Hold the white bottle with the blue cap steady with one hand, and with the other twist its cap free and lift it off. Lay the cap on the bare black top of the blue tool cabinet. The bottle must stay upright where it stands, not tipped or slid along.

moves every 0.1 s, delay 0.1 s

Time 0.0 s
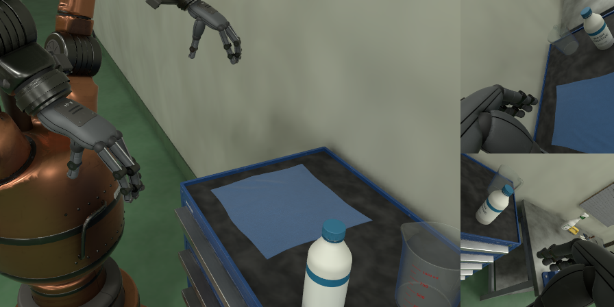C531 R457583365499600500593501464081t513490603i518589604m503590605r489590602e368516407 L490577475500600500407499536081t513510603i518411604m503411605r489410602e416513540

hold
Rm500499500
Ri498500500m500484499r500491501
Ri496500500m500463488r500464495
Ri496500500m501453468r502446473
Ri497500500m502465463r502457456
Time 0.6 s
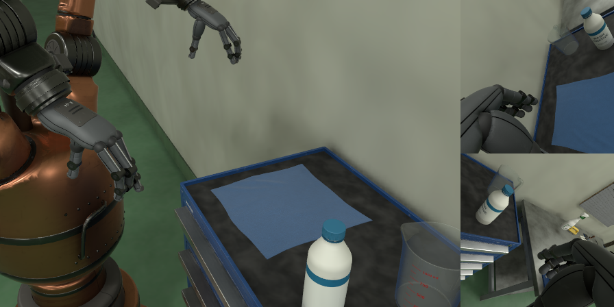C531 R456583365499600500593501464073t513490603i515589604m503562599r489565601e368516407 L490577475500600500407499536081t513510603i518411604m503411605r489410602e416513540

Rr502481461
Rr501497479
Rm500499494
Rt500501500i500499500m500500496r500500497
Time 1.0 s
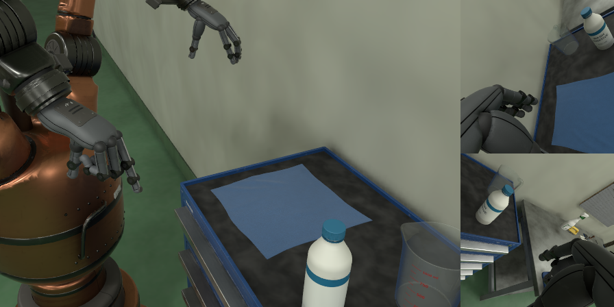C531 R456583365499600500593501464061t513489603i513589604m505537566r492534558e368516407 L490577475500600500407499537081t513510603i518411604m503411605r489410602e416513540

R504500501500502499500t500512501i500489501m500500497 L502503497498499500500
R509502503501506498500t500514501i500485501 L506507491495498500500
R517504505502510496500t500508502i500492502m500500499 L512513485491496501500
R524505506503513494500t501523500i501478500m500500498r500500498 L517518479488495501500
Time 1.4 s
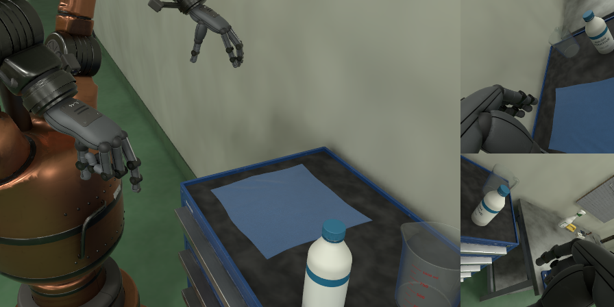C531 R459584366502600501591499458043t513501605i513576605m505537563r492534555e369516407 L492579472499600495406501534081t513510603i518411604m503411605r489410602e418513539

R527505507504516493500t500508500i500492500m500500499r500500499 L519521476486494500500
R528505508504517493500t501523497i501477496m500500498r500500498 L519522475485494500500
R528505508503516493500t499493499i499509499m500500501r500500501 L519522475485494501500
R527506508503516493500 L519522474485493501500
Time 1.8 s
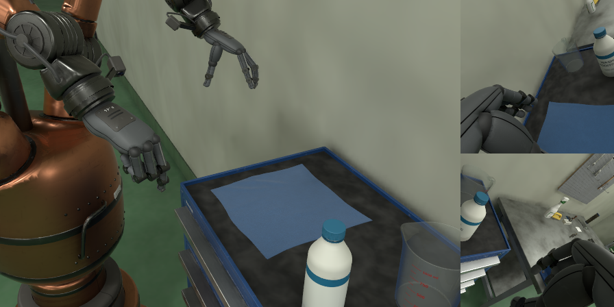C531 R472586369512599505578493438017t513518605i513558605m505537561r492534554e376517406 L500589460499597474403506525081t513510603i518411604m503411605r489410602e426514532

R522505506503514494500 L515517479488494500500
R514503504502509495500i500505500 L509510487492497500500
R508501502501506497500 L505506492494498500500
R506500503501505498500 L505505493495498499500
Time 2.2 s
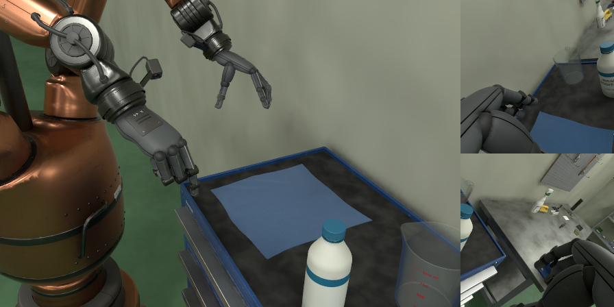C531 R480588371521598505566490426036t512507605i513573605m505537562r492534555e384518407 L505595452500591459402508517081t513510603i518411604m503411605r489410602e432516522

R507501502501505498500 L504505493496498500500
R508502502501504498500 L502507492497499502500
R508502502501504498500 L504507493496499501500e498502478
R511502504502507497500 L509507490493497500500e498504469
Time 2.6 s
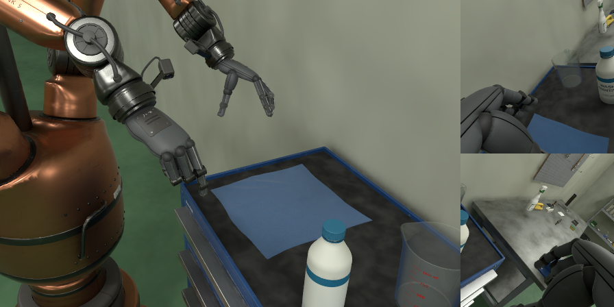C531 R484589372524597505560489421036t512506605i513573605m505537562r492534555e387518408 L507599448499589454401507515081t513510603i518411604m503411605r489410602e432516513

R519504506503512495500 L514513481489495499500e504511460
R525507506503515494500 L518520476487493500500e510518454
R528508507503516494500 L520522474486493500500
R528507508503517493500 L519522474485494500500
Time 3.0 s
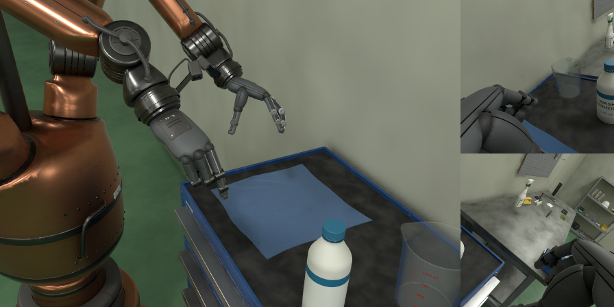C531 R493591374532595503544489411036t512506605i513573605m505537562r492534555e395520411 L513605439503580440400508505081t513510603i518411604m503410605r489410602e433521497

R527507508503517493500 L517522475485493500500
R528507509504516493500 L516522473485493501500
R528507507504516493500 L517522473485494501500
R528508507503517493500 L517523473485494501500
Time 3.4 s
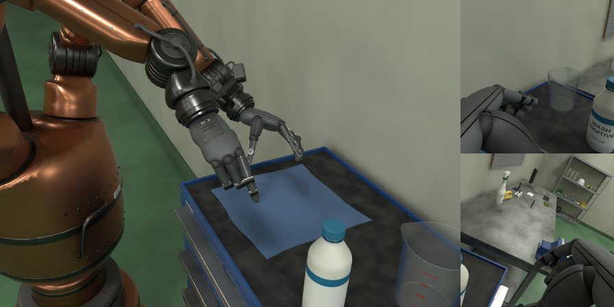C531 R506594377542591499519490402036t512506605i513573605m505537562r492534555e409525416 L521615427509565424400507494081t513510603i518411604m503411605r489410602e439533481

R527508507503517493500 L517523473485493501500
R527508507503516493500 L516522472485493500500e510538474
R527508506503516493500 L515521471485494500500e509540476
R526509506503515493500 L514520472488495500500
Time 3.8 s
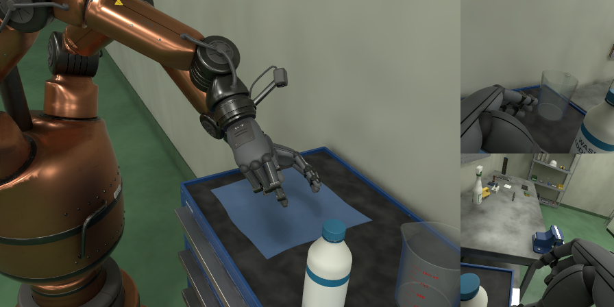C531 R518598379550586491492494400036t512506605i513573605m505537562r492534555e423534422 L528624414516546413402503483081t513510603i518411604m503411605r489410602e446549471

R522508505503513494500 L512517475493496500500
R517506504502510496500 L509513479497498500500
R511504503501507497500 L506509484
R506502502501505498500 L503505490
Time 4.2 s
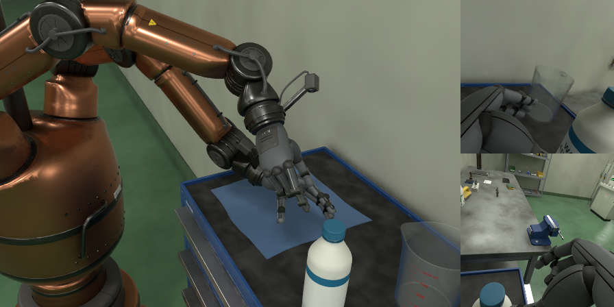C531 R528601381554583485474499403036t512506605i513573605m505537562r492534555e433546425 L534631403520538410402500478081t513510603i518411604m503411605r489410602e449563464

L500501495
hold
hold
hold
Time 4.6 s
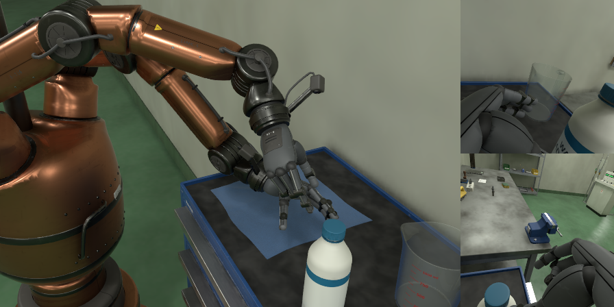C531 R529601381554582484471500404036t512506605i513573605m505537562r492534555e436550426 L534632401520538410402500478081t513510603i518411604m503411605r489410602e449566463

L500500501
R500500500
L501499501
hold
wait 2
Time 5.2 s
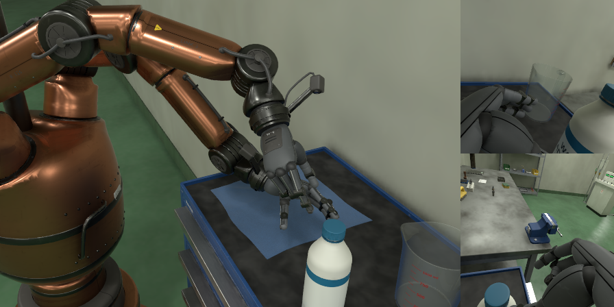C531 R529602381555582484471500404036t512506605i513573605m505537562r492534555e436550426 L534632401520538410402500478081t513510603i518411604m503410605r489410602e449566463

R503507500t500504500i500497500 L503505491
R508515499500501500500t501512500i501489500m500500498r500500499 L506511479
R513523497500503500500t500506500i500494500m500500499r501500500 L509518467
R515527495500503500500t500498500i500502500m500500501r500500501 L511519461
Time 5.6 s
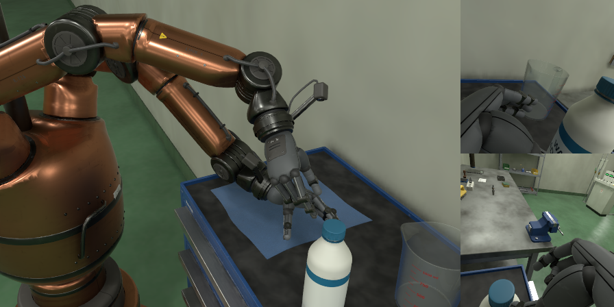C531 R531606380554582483470500405026t513513605i513566605m505537561r492534555e437553426 L536635395520538410402500478081t513510603i518411604m503410605r489410602e450571462

R514524496m500500501r500500501 L509516465
R511518497 L507511473
R507511498 L505507482
R505507499 L501505487499500500500
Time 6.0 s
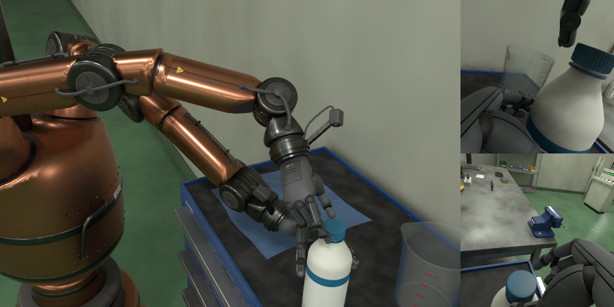C531 R537616378554582482468500405033t512509605i513571605m505537562r492534556e444569426 L540642381520538410402500478081t513510603i518411604m503411605r489410602e451592460

R503504500 L499503492
hold
hold
R499499500
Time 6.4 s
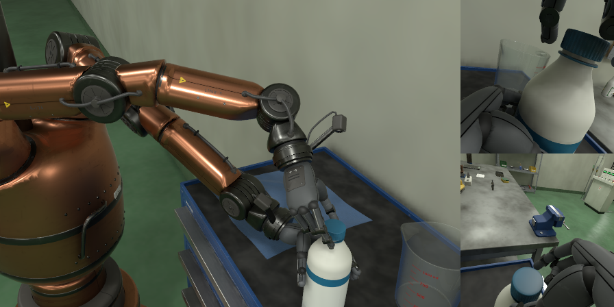C531 R538617378554582482468500405033t512508605i513571605m505537562r492534556e445575425 L540643378520538409402500478081t513511603i518411604m503410605r489410602e451601462

hold
hold
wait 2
L499499500
R499498500
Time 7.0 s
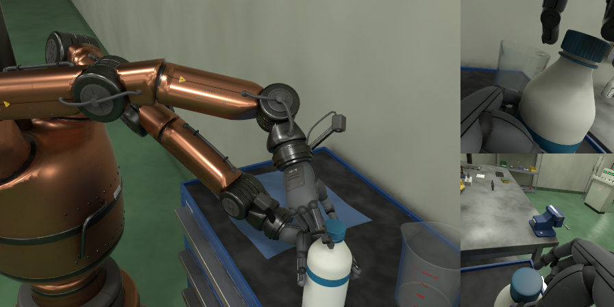C531 R538617378554582482468500405033t512508605i513571605m505537562r492534556e445575425 L540643378520537409402500478081t513511603i518411604m503410605r489410602e451601462

hold
L499499500
hold
hold
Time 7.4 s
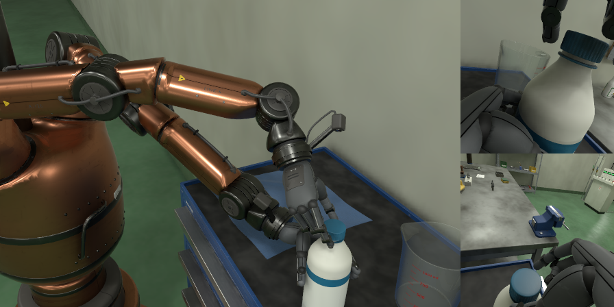C531 R538617378554582482468500405033t512508605i513571605m505537562r492534556e445574425 L540643378520537409402500478081t513511603i518411604m503411605r489410602e451601461

Rt501506500i500495500 Lt500495501i500505501m500505500r500505500
R500500500
Rt500506500i500495500 Li500506501m500505500r500505500
Rt500504500i500495500 Lt500494500i500505500m500505500r500505500
Rt500504500i500495500 Lt500494500i500505500m500505500r500505500
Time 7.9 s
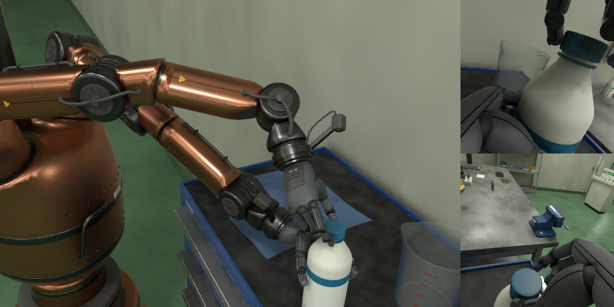C531 R538617378554582482468500405026t513513605i513566605m505537562r492534556e445575425 L540643378520537409402500478077t513506604i518417605m503415605r490415602e451601461

Rt500499500i500495500 Lt500494500i500504500m500505500r500505500
Ri500495500 Lt500501500i500504500m500505500r500505500
Ri500495500 Li500504500m500505500r500505500
Ri500495500 Li500499500m500505500r500505500
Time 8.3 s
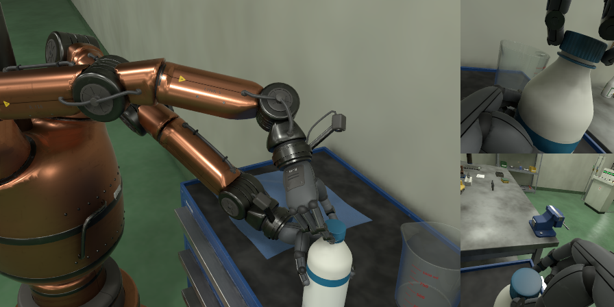C531 R538617378554582482468500405023t513513605i513560605m505537562r492534556e445575425 L540643378520537409402500478068t513502604i518422605m503421605r490421602e451601461

Rt500502500i500498500 Lt500497500i500499500m499500500r500505500
Rt501520496i502482494m500500499r500500499 Lt500478501i500510501m500504500r500502500
Rt503536488i505468485m500500497r500500497 Lt502460496i499521499m500510499r500505500
Rt505545479i508459475 Lt503448489i499528497m501516498r500508500
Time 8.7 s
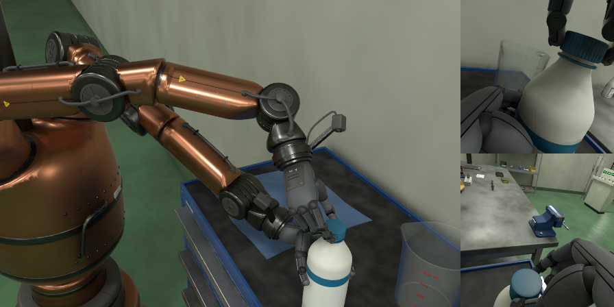C531 R538617378554582482468500405020t513515605i513558605m505537562r492534555e445575425 L540643378520537409402500478066t513502604i518423606m503423605r489424602e451601461

Ri508460475m500500497 Li499528496
Rt505545478i509459474m500500497r500500498 Lt503450488i500529496m500516498
Rr500500498
Rm500500497r500500498
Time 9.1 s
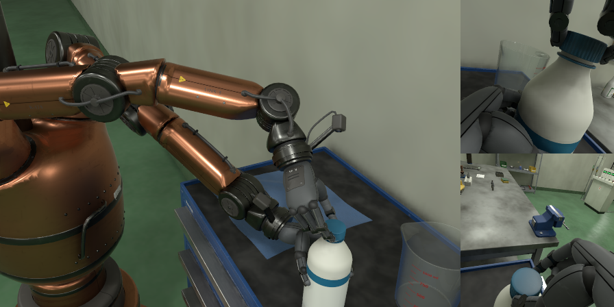C531 R538617378554582482468500405018t513517604i513557605m505537558r492534552e445575425 L540643378520537410402500478063t513499605i517424606m503424605r489424602e451600461

hold
Rt504543478m500500498r500500498
Rm500500498
hold
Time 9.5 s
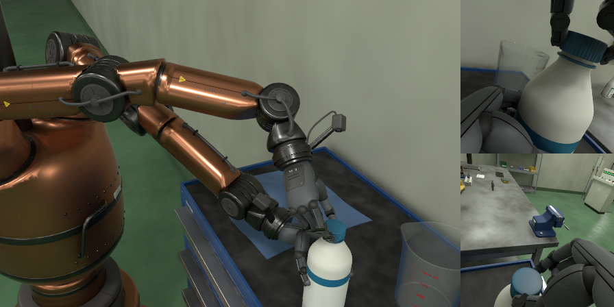C531 R538617378554582482468500405017t513517604i512558605m505537555r492534550e445575425 L540643378520537409402500478063t513499605i518424606m503424605r489424602e451600461

Ri509457473m500501498r500501498
hold
hold
R500499500500498500500
R500499499500495500500t504542479r500501499
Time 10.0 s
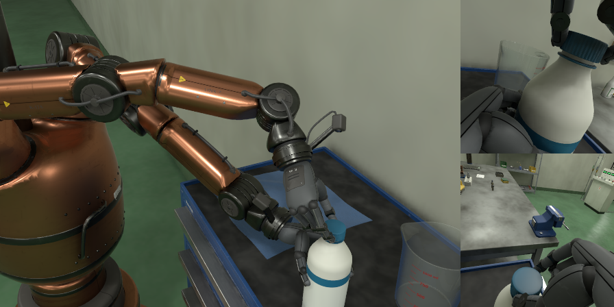C531 R538617378554582482468500405018t513518604i513558605m505538553r492535548e445575425 L540643378520537410402500478063t513499605i518424606m503424605r489424602e451600461

R499499499500490500500
R499499498500485500500
R500499498500478499500
R500499498500471500500
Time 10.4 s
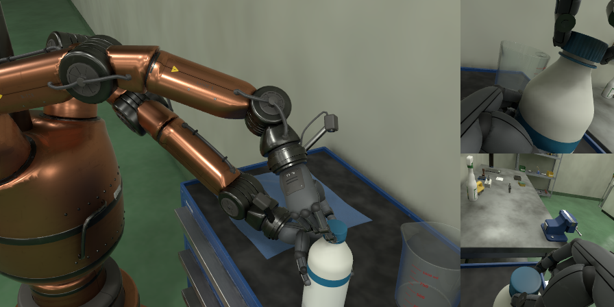C531 R538617378556582491485500401018t515518604i512558605m505538553r492536547e442565423 L540643378521537410402500478063t514499605i518424606m503424605r489424602e451600461

R500499497500466500500
R500499498501464500500
R500499499501465500500t498544478i509459475
R501499499500468500500
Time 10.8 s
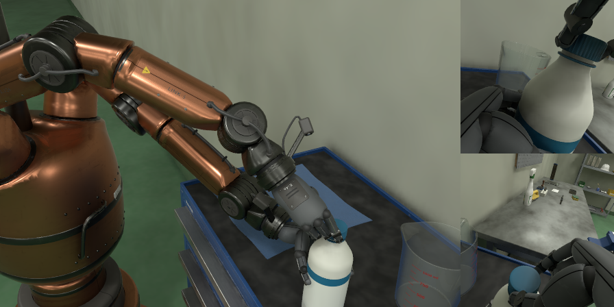C531 R538617378553583519534500406018t517517604i512557604m505538553r492536547e434555412 L540643378521538410403500478063t514499605i518424606m503424605r489424602e451600461

R502499498500470500500
R502499498500470500500t502542479i509457474
R501499497500471499500
R501499497501474499500
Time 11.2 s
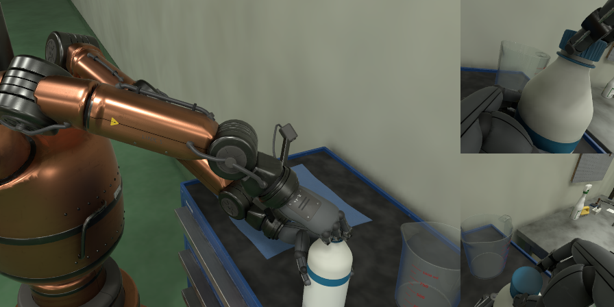C531 R539617378539583540571500430017t512519604i512559605m505538553r492536547e427565393 L540643378520537410402500478063t513499605i518424606m503424605r489423602e451600461

R501499498501478499500
R500500499500486499500
R499500500500494500500t503538482i508458476
Rt503539481i508457475
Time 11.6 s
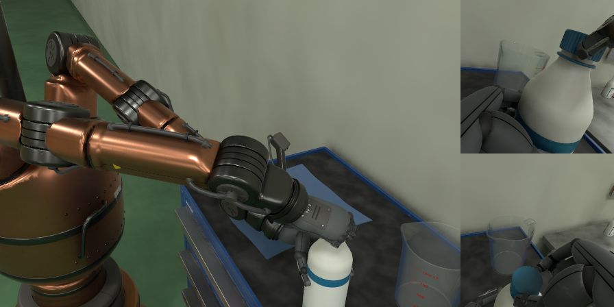C531 R539617377528582550587500451017t512519604i513559605m505538553r492536547e431580393 L540643378520537409402500478063t513499605i518424606m503424605r489423602e451601461

Rt504541479i509456473
Rt504540481i508457475
Rt501521494i503477492
Rt500499500i501500500
R499500500499501500500t500498500i500502500
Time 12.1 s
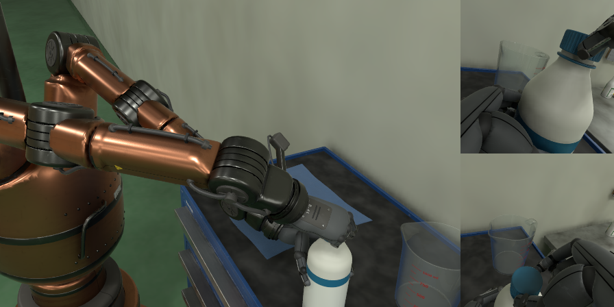C531 R539617378527582551588501452018t512518604i512559605m505538553r492536547e433581395 L540643378520537409402501478063t513499605i518424606m503424605r489423602e451600461

Rt500496499i501504500
R499499500500506500500t500489499i500509500m500499503r500499502
R500498501500513500500t500491500i500511500m500500505r500498505 Lt502451488i499529496m501517498r501509500
R499498502500519499500t500495501i500505500m500500505r500498506
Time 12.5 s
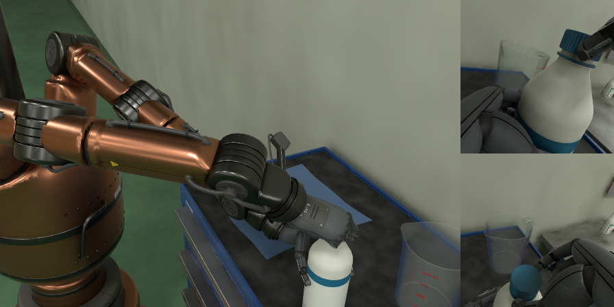C531 R539617377531582548584501446029t512511604i513567605m505537554r492535548e430579392 L540643378520537409402500478063t513499605i518424606m503424605r489423602e451601461

R498500503500524499500t500500501i500499500m500500505r500499505e491462504
R497500503500527500500m500500504r500500504
R498500504501529500500m500499504
R499498503501530500500t501501500
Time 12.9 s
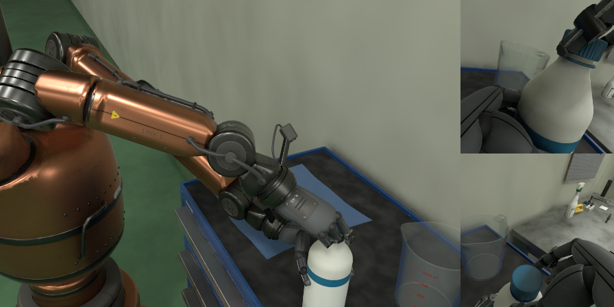C531 R538617378546582534559500419032t512509605i513569605m505537560r492534554e427563394 L540643378520537409402500478063t513499605i517424606m504424605r490423602e451601461

R499498502501532500500r500500501
R499498502500535500500t500501500
R500499503499536500500
R500499504499536500500
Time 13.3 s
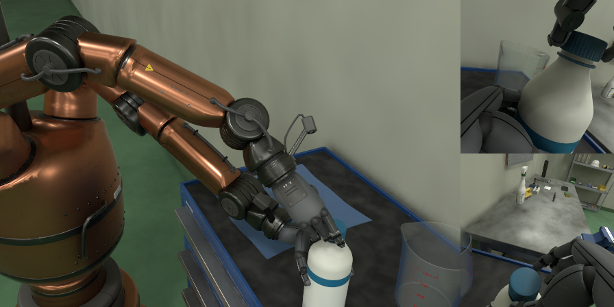C531 R538617377556582508514501401030t513510605i513568605m505536562r492534555e435555413 L540643378520537409402500478063t513499605i517424606m504423605r490423602e451601461

R500500504500532500500
R500501505500525500500
R499502504500515500500
hold
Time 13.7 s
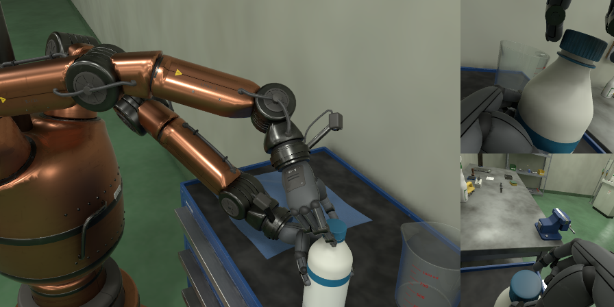C531 R538617378555582484472500404030t512510605i513568605m505536562r492534555e443569424 L540643378520537409402500478063t513499605i517424606m504424605r490423602e451600461

hold
hold
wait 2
Rt500505500i500495500
R500499500501501500500
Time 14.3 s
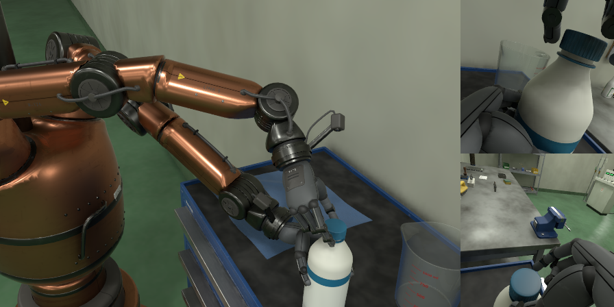C531 R538617378555582482470500405030t512510605i513568605m505536562r492534555e444573425 L540643378520537409402500478063t513499605i517424606m504424605r490423602e451600461

Ri500495500
R500500500t500504500i500495500
Rt500504500i500495500
R500500500t500499500i500496500
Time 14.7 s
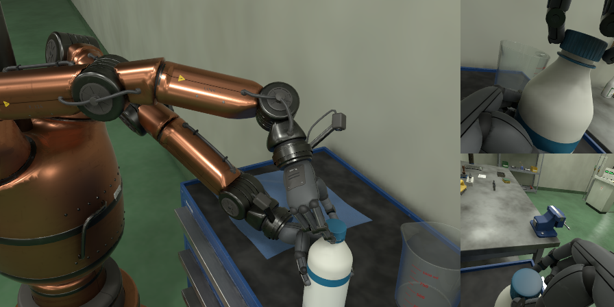C531 R538617378554582483469501405022t512515605i513561605m505536562r492534555e445574425 L540643378520537409402500478063t513499605i517424606m504424605r490423602e451600461

Ri500495500
R500500500499499500500t500506499i500496499
R500499499499493500500t501515497i501488497m500500498r500500498
R500499499500485500500t502523495i503482494m500500497
